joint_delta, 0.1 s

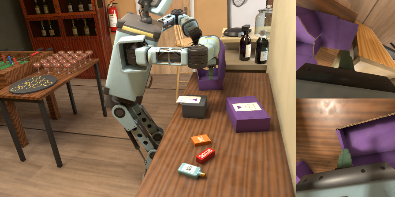R joints 111 26 -92 105 89 -93 79, 446 -93 79, 0 -8 -100, 0 100 -8, 0. L joints 129 54 -115 129 73 -70 79, 443 226 85, 35 -1 -94, 0 100 -1, 0. Torso joints 457. Base. Camera 289 -1592 675, -14 89 -43, 99 11 -10

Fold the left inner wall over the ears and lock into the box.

R491502493497492508496501 L475510496377666484322501 T499 B500500500
